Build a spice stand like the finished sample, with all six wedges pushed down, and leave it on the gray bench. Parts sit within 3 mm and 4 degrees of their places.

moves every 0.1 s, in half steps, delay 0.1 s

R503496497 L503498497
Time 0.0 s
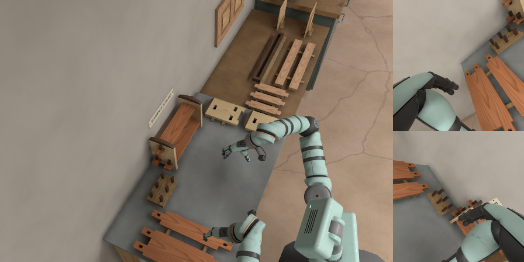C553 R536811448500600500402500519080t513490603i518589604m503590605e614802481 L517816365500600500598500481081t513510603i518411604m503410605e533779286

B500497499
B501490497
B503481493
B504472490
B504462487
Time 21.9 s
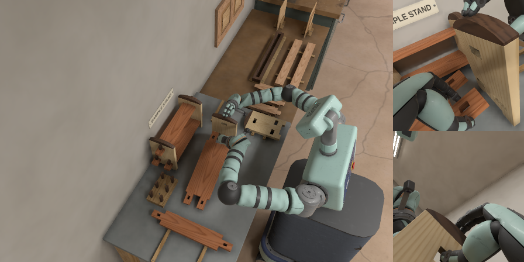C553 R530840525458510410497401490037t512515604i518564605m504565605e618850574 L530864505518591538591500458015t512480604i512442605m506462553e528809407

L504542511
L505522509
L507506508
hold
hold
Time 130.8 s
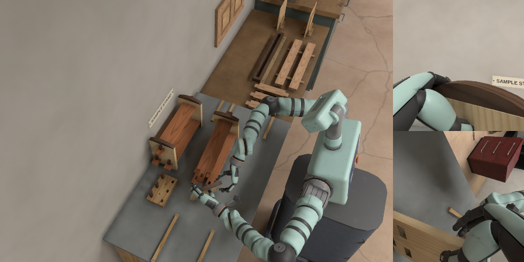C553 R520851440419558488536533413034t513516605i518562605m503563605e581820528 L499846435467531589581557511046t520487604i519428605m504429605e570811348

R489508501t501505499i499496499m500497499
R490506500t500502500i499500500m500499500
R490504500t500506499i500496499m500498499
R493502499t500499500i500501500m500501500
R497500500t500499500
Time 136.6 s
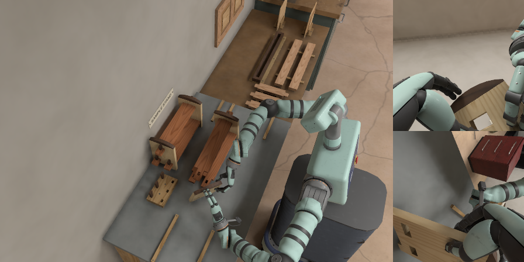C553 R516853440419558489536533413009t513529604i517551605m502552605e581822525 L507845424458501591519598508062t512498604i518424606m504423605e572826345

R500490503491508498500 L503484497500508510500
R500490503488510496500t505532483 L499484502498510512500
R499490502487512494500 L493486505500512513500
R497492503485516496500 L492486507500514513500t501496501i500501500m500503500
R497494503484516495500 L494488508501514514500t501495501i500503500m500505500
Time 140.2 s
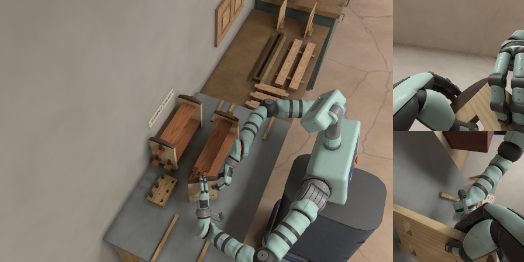C553 R514852441422563493515507401009t513529604i517551605m502551604e581825528 L502840438489502599500600498042t513489604i518434605m504434605e560839354

Lt500494500m500501500
Lt502478496i499511498m500505499
Lt503465490i499519495m500509497
Lt503463488i499522493m500511496
Lt503463487i499525492m500514496
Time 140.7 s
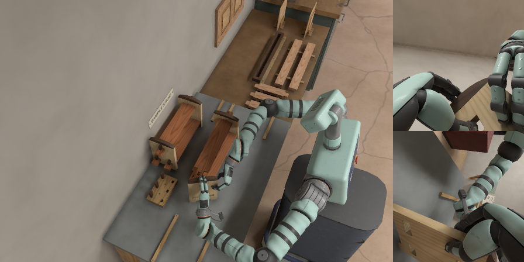C553 R514852441422563493515507401009t513529604i517551605m502551604e581825528 L502840438489502599500600498038t513487604i518437605m504436605e560839354

hold
Rt501531484m502489495 Lt504463487
hold
Rt500524489i500481492m501492497
Rt500509497i500493498m500497499
Rt500499500i499501500m499500500
Ri498502500m499502500
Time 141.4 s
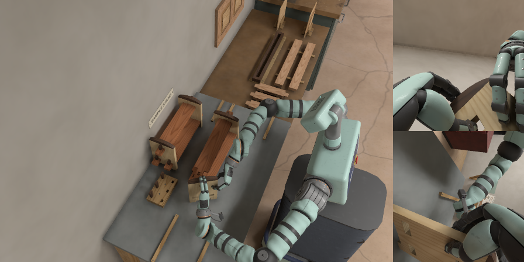C553 R514852441422563493515507401012t513527604i518551606m503551605e581825528 L502840438489502599500600498037t512487605i517437605m503437605e560839354

Rt500499500i499502500m499502500
Rt500499500i499502500m499503500
Rt500494500i499505500m500506500
Rt500488499i499511499m500511500
Rt500488500i500511499m501511500
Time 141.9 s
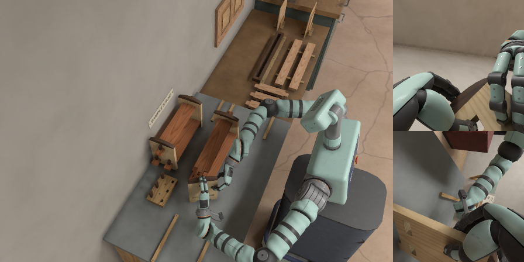C553 R514852441422563493515507401020t513523604i517556606m502556605e581825528 L502839438489502599500600498037t512487605i516437605m503437605e560839354

Ri501508500m501507500
hold
hold
R504496501
R509492502
R517486504
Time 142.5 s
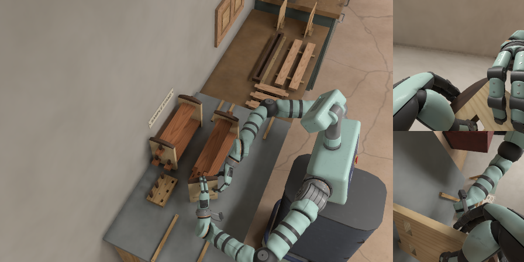C553 R514852441422563493515507401040t512513604i518566606m503565605e581825528 L502839438489502599500600498037t513487605i516437605m503437605e560839354

R529476503 Lt502463487
R537468505t500498500i500502500m500503500
R539470509498504499500t500492500i500508500m500508500
R536474513495508496500t500487500i500513500m500514500
R531482520492514491500t500483500i500517500m501517500
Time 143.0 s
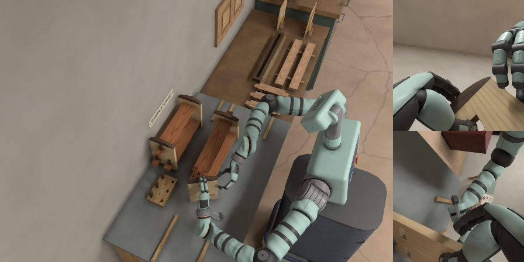C553 R521846442422563493514507401044t512511604i518568606m503568605e582822533 L502839438489502599500600498037t512486605i516437605m503437605e560839354

R527490527487520487500t500483499i500514499m501518500
R522494533486526486500i500510498 L498494499500502500500
R519496534484528485500i500506499 L494488498502506501500
R516496531483528486500m500502500 L487484500502516501500
R516496531483528486500 L481482505503524500500
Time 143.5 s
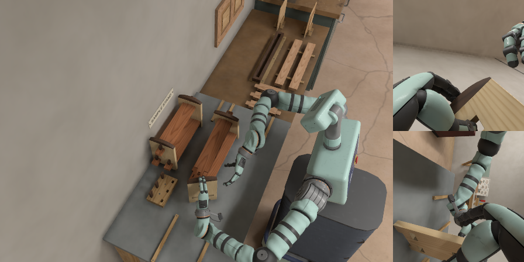C553 R528844449429571500494495400080t512490604i518588605m504589605e584821540 L501839437491501600500600499037t512487605i516437605m503437605e559839355

R513498531484530487500 L473484514506530499500
R510498532484530487500 L471488520506536499500
R506498531482530488500 L473492527503538500500
R503496528483530489500 L475494531503536500500
R501496527484528487500 L478496531504534501500
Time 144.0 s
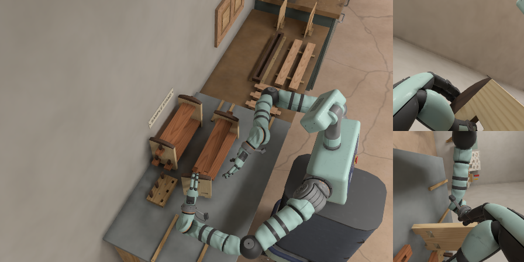C553 R530845458440579506465481408080t512490603i518588605m504590605e586824546 L494837441522498598501600502037t511487605i516437605m503437605e547846371

R498498524484530487500 L483496530506534499500
R494498523485530490500 L491496527503526500500
R492498522485530490500 L498496519501516498500
R489498520483530489500 L502494510501508498500
R488498518483530489500
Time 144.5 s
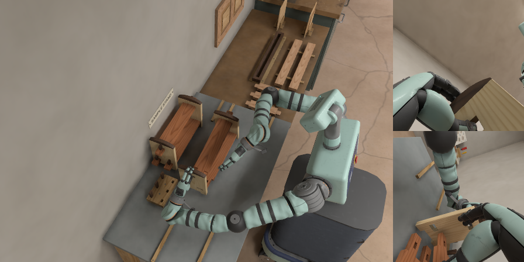C553 R529845465451587509439474425080t512490603i518588605m504590605e586825547 L490837448547495588502600504037t511487605i516437605m503437605e537847397

R485498519485530490500
R485498519485530490500
R482500519485530490500e499496494
R482500519485530490500
R482500519483530489500
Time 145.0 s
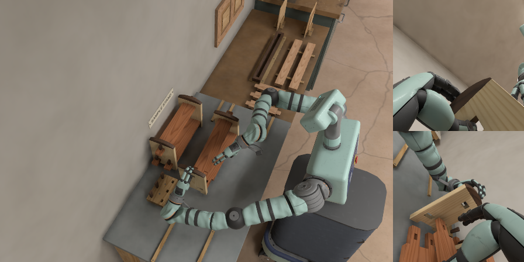C553 R524846469463593508418471450080t512490603i518588605m504590605e586825546 L489837448548495588503600505037t511487605i516437605m503437605e536847400

R482502519483530489500
R481500518485530490500
R481500518485530490500
R482500519485530490500
R485500519483530492500
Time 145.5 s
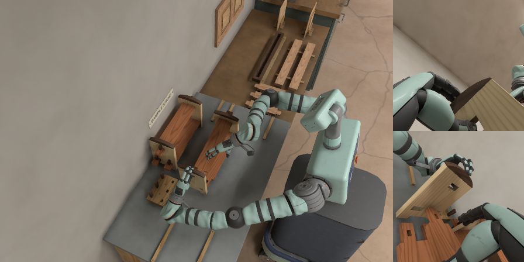C553 R518847474475597502405476480080t512490603i518588605m504590605e585825544 L489837448548495588503600505037t511487605i516437605m503437605e536847400

R485500519483530492500
R482502519483530492500
R482502519483530492500
R485502519485530490500
R485502519482530491500
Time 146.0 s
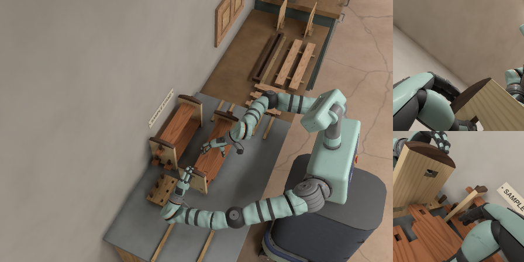C553 R513849479483598492402484512080t512490603i518588605m504590605e584825541 L489837448548495588503600505037t511487605i516437605m503437605e536847400

R485502519483530492500
R485502519483528492500
R486502517485526493500
R491502514489522494500
R495500509494514495500
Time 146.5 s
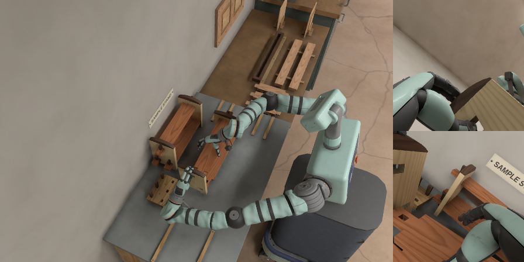C553 R508850483488597481408496540080t512490603i518588605m504590605e583825538 L489837448548495588503600505037t511487605i516437605m503437605e536847400

R499498504497506497500
R503496503
R504496501499502502500
R504496501
hold
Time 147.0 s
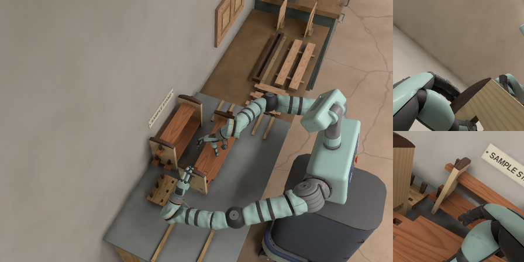C553 R507851484489597478411500546080t512490603i518588605m504590605e583825537 L489837448548495588503600505037t511487605i516437605m503437605e536847400

hold
hold
hold
R507494501
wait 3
Rm500498500
Ri498501500m499484499
Ri497501499m500463488
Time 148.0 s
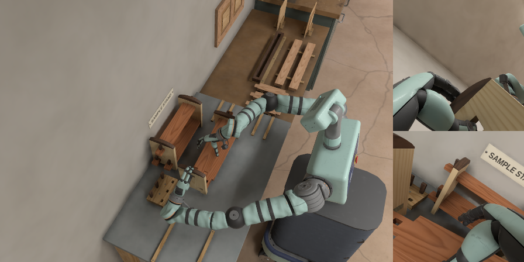C553 R507850484488597478411500546080t512490603i518588605m504590605e583825537 L489837448548495588503600505037t511487605i516437605m503437605e536847400

Ri496501499m501452468
Ri497501499m502462463
Ri498501500m501482471
hold
Rm500498494
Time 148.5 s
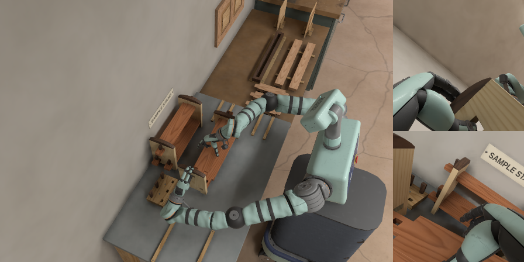C553 R507850484488597478411500546060t512490603i514589604m505537570e583825537 L489837448548495588503600505037t511487605i516437605m503437605e536847400

Rm500500496
R503500500
R503508497500498500500
R502518494
R502526491
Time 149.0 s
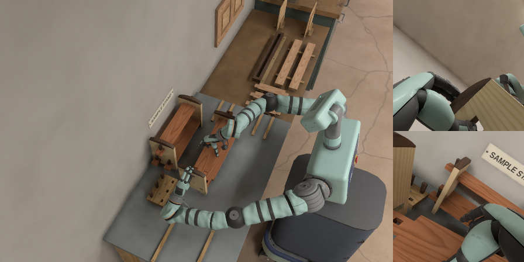C553 R507852484489597478411500546060t512490603i513589604m505537563e583826537 L489837448548495588503600505037t511487605i516437605m503437605e536847400

R502528491
R501524493498498499500
R501516496
R504510498
R504504498
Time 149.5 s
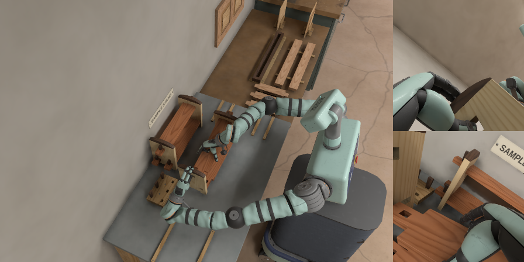C553 R507859482490597478411501545060t512490603i513589604m505537563e583830536 L489837448548495588503600505037t511487605i516437605m503437605e536847400

hold
hold
Rt500503501i499497501
Rt500504501i499495501
hold
Rt500506501i500495501
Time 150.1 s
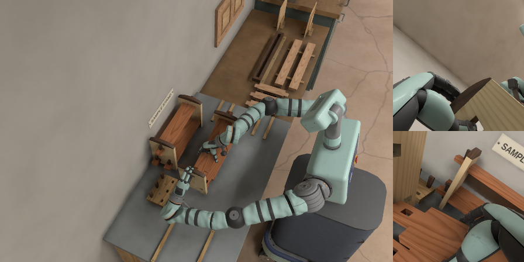C553 R507860481490597477411501545057t512492604i513587605m505537563e583830535 L489837448548495588503600505037t511487605i516437605m503437605e536847400

Rt500506500i500494500
Ri500494500
Rt500504500i500495500
Rt500507501i500492501m500500499
Rt500522501i501478501m500500497
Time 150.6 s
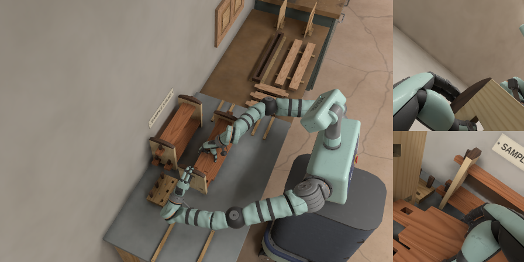C553 R507860481490597477411501545048t513498604i513580605m505537563e583830535 L489837448548495588503600505037t511487605i516437605m503437605e536847400

Rt501536498i502464497
R503496503t502539496i503462495m500500497
R503492503497500503500t502539495i503461494m501500497
R503484503493500505500
R506474502488500506500m500500497
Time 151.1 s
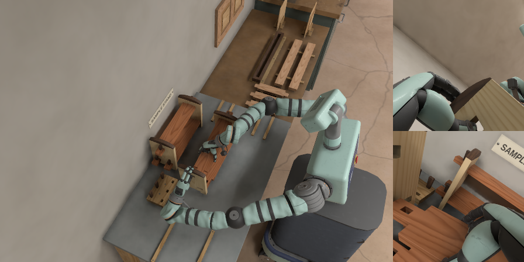C553 R507859481489597477411500545045t513500605i512578605m505537559e583830536 L489837448548495588503600505037t511487605i516437605m503437605e536847400

R506466505487500507500
R508460506485500509500
R510456510482500509500m500500498 L510494500
R512458517482500509500
R515462523484500507500
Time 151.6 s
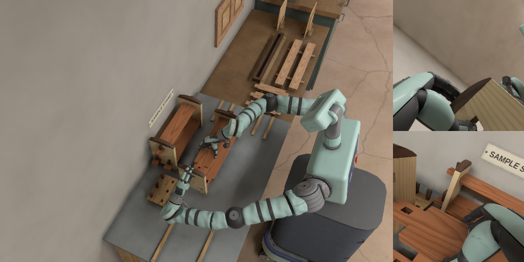C553 R507850483482591463411500545044t512500605i512578605m505537555e585830544 L489837448548495588503600505037t511487605i516437605m503437605e536847400

R514466524487500507500m500500498 L512494504
R514468521487500507500 L515496507
R513472518488500506500 L517498508t504463487i501524493m500513496
R510478516492500504500e508498519 L517500511
R508484509495500503500 L515498510
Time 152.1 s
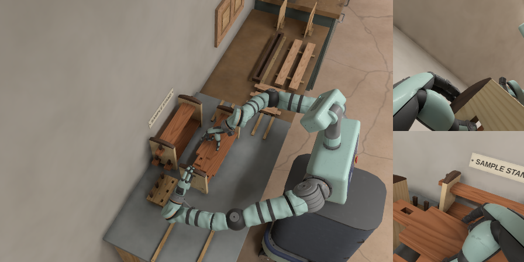C553 R510843487476585453411500545044t512500605i512578605m505537553e588831550 L490838449548495588503600505037t511487605i517437605m503437605e537847398

R507488508496500502500 L513496506
L510496503i499522493
hold
R504494501
hold
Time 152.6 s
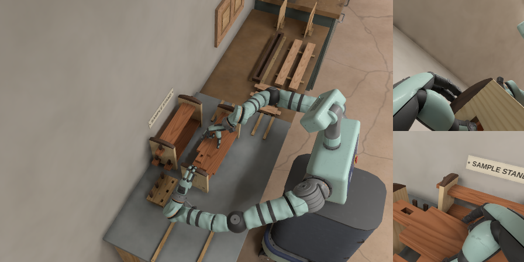C553 R510841489475583450411500545044t512500605i511578605m505537553e589831553 L492839450548495588503600505037t511487605i519438605m503437605e538848396

hold
hold
L510492500t505463486
L512492502
hold
L507492501502502501500
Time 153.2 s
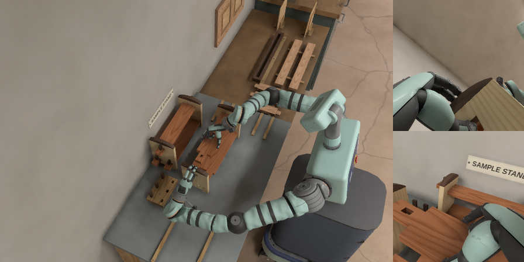C553 R510841488475583450411500545044t512501605i511578605m505537553e589831553 L492838450548495588503600505037t512487604i519438605m503437605e538849395

hold
hold
L509494505
L509494508498500499500
L508494512
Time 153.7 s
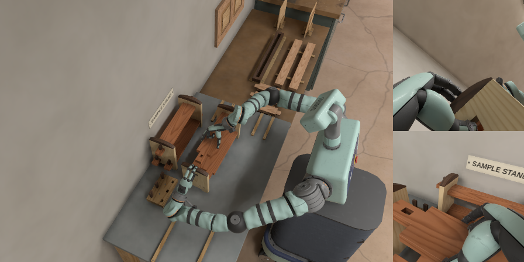C553 R510841489475583450411500545044t512501605i511578605m505537553e589831553 L493838451549494587503600505037t512487604i519438605m503437605e538848396

Rt502538495m500501499 L509494515
L510492513
L508492509
L506494505t506463487i498523493
hold
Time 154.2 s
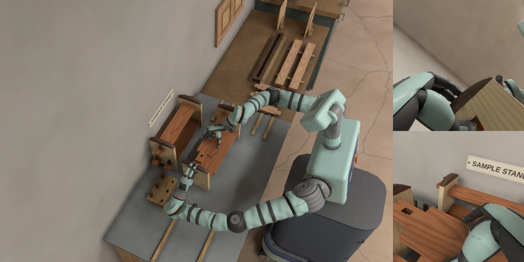C553 R510841489475583450411500545045t512501605i511578605m505538552e589831553 L493838454549495587503600505037t512487604i519438605m503437605e538849396

hold
hold
L509494502
L511494506
L512494510
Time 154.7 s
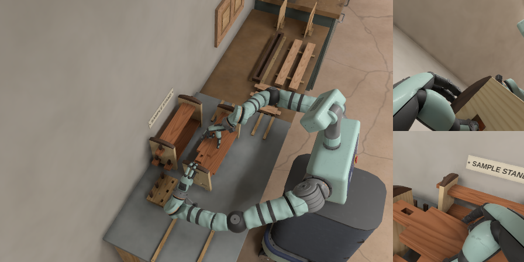C553 R510841488475583450411500545045t511501605i511578605m505538552e589831553 L493838454549495587503600504037t514487604i519438605m503437605e538849396

L511494512
L510494510t502462487
L511494509500500500500
hold
hold
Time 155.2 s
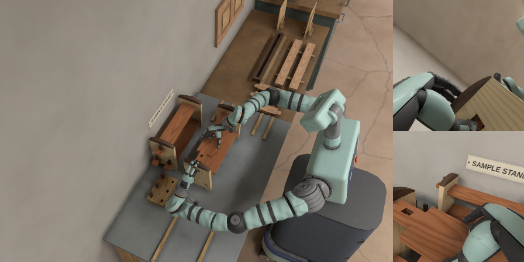C553 R510841489475583450411500545045t511501605i511578605m505538552e589831553 L494838456549495587503600504037t514487604i519437605m503437605e538849395

hold
L504494498
L501494493
L500492490
L502492491
L505494494
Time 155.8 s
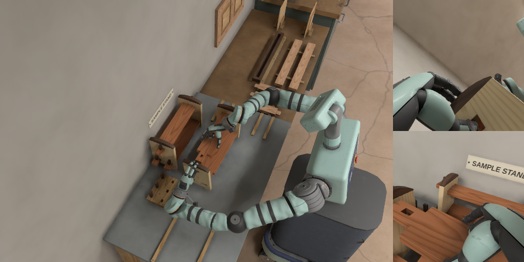C553 R510841489475583450411500545045t511501605i511578605m505538552e589831553 L493838455549495587503600504037t514487604i519438605m503437605e538849396

hold
hold
hold
L506494502
L504494501502498501500t502463487m501512496
L504496501
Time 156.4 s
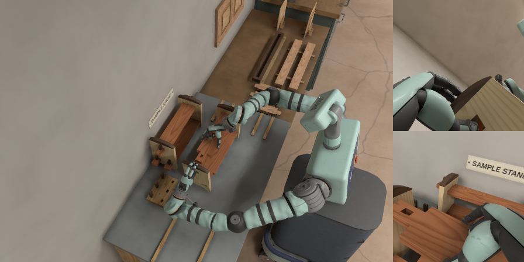C553 R510841488475583450411500545045t511501605i511578605m505538552e589831553 L493838454548495587503600504037t513487604i519438605m503437605e538849396

L504496501500498503500
L506494502500500503500
hold
hold
hold
hold
